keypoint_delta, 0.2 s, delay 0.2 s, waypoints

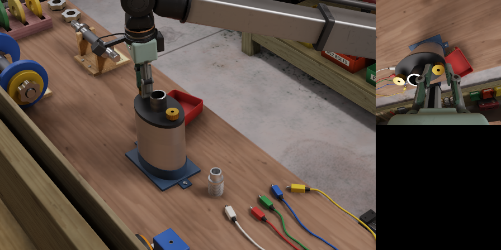R -114 814 1150, 0 100 0, -33 0 95, 31. Camera 1011, -1 63 78, 100 2 0

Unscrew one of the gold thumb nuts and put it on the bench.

R500499500502501509498501491
